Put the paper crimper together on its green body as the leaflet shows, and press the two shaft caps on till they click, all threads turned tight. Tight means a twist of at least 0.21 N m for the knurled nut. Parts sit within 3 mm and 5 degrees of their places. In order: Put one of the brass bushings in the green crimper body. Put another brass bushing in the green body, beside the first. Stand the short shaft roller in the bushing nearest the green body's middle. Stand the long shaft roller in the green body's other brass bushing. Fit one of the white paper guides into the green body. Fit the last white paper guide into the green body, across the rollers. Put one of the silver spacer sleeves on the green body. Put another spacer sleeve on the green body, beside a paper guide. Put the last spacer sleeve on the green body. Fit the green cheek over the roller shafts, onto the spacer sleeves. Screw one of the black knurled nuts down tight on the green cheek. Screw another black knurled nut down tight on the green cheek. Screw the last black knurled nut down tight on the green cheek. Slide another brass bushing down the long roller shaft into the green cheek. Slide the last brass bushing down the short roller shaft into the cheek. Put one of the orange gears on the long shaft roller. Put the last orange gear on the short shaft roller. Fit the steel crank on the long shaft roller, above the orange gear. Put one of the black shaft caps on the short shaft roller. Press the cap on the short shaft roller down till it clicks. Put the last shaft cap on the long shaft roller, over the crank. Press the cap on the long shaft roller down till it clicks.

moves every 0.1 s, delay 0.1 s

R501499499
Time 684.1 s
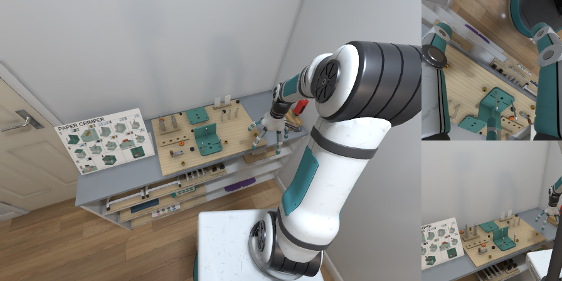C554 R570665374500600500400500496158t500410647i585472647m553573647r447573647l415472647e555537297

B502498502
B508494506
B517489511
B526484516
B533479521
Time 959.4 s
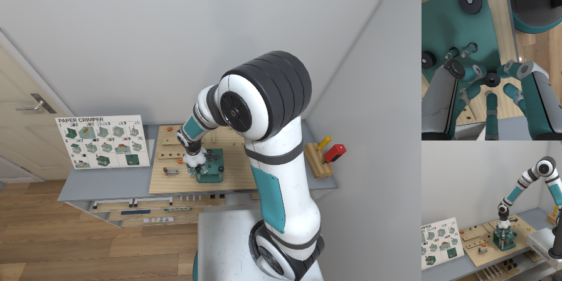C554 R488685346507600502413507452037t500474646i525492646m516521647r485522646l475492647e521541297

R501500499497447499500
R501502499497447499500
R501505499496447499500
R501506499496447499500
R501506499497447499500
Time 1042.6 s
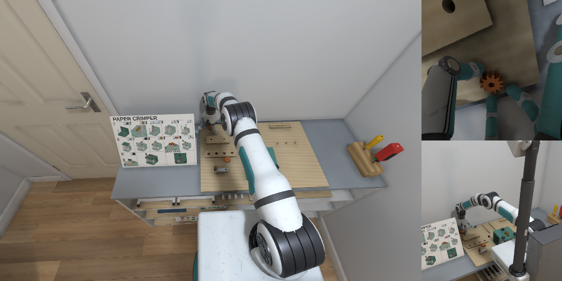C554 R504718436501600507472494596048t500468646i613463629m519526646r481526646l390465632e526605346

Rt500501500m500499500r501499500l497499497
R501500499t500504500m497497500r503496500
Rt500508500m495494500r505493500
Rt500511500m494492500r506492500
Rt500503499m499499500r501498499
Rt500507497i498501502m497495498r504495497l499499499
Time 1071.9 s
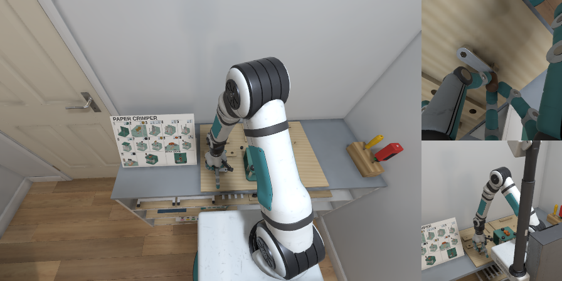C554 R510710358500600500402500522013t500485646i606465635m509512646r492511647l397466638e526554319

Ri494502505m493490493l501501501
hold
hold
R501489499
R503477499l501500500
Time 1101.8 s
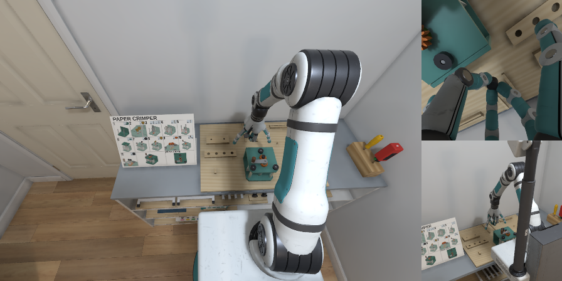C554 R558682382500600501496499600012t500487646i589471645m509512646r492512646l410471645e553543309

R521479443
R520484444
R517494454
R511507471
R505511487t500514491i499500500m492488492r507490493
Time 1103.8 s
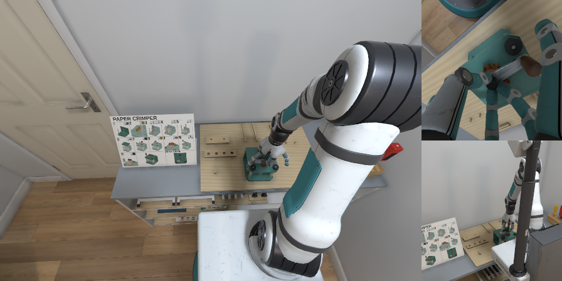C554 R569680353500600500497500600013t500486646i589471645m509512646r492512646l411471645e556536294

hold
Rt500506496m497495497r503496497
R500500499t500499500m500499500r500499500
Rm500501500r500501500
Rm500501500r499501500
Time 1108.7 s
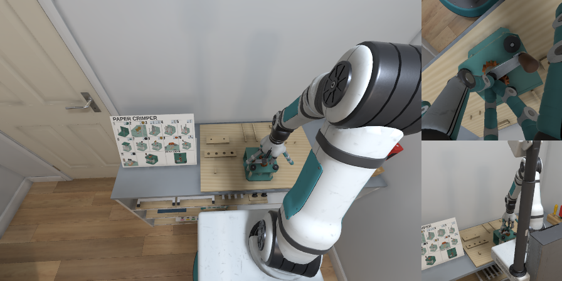C554 R569678354500600501497499600000t500493644i607465634m506504644r493506645l395466636e555535293

Rt500501500m498500500r503499499
Ri498501501l496499497
R500499498t500500499i501500500l497499498
R500493498t500496500i504499498m500504500r501502499l496499497
R501484498t500488502i506498495m506511502r495510501l496499496
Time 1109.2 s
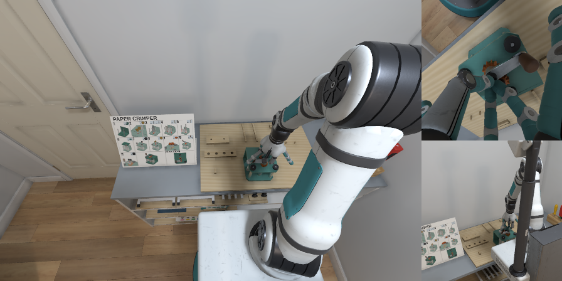C554 R569678354500600501497499600001t500492644i603467637m506505645r493506646l395466636e555535293

R501471498t500482503i508497493m510517502r491515501l495498496
R501461499t500484502m509515502r491513501
R500456499l495498496
R500457499t500497500
R501465499r499502500l496499496
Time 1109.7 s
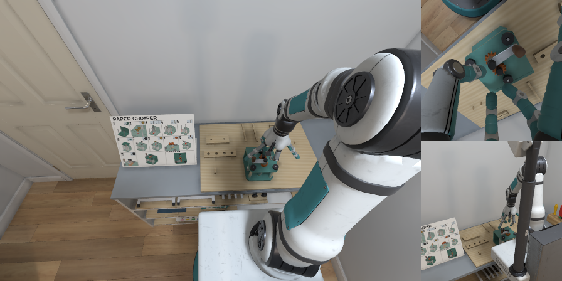C554 R569662353500600501497499600037t500473647i612464630m515521647r484521646l392465633e552531280

R501475500
R501487500
hold
hold
hold
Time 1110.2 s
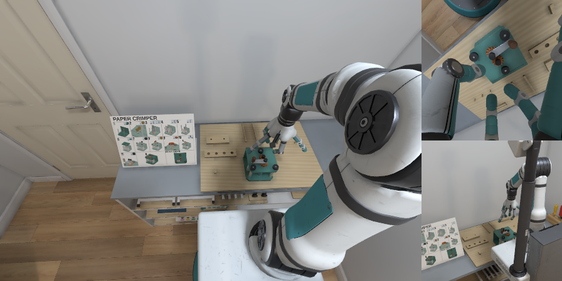C554 R569651353500600501497499600040t500472647i612463629m516523647r483523647l388463629e550530272

hold
hold
R500500500
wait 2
R501500499
hold
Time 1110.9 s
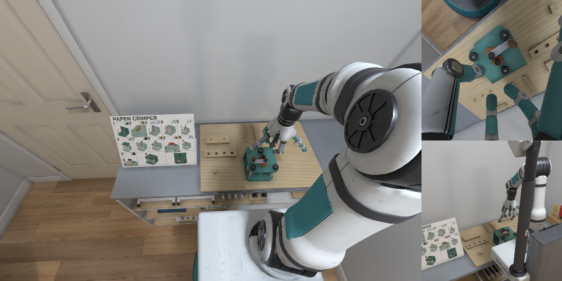C554 R569651353500600500497500600040t500472647i612463629m516523647r483523647l388463629e550530272

hold
hold
hold
hold
hold
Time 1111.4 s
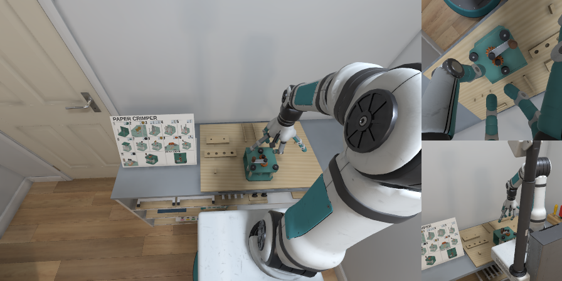C554 R569651353500600500497500600040t500472647i612463629m516523647r483523647l388463629e550530272

done
